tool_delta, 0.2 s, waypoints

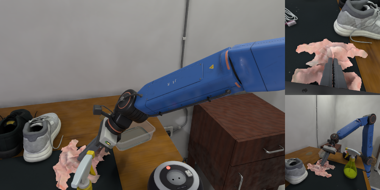R -203 541 578, -67 74 -4, -4 1 100, 3. Camera 562, 1 45 89, 100 -1 0

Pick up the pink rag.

R507500493500500500502
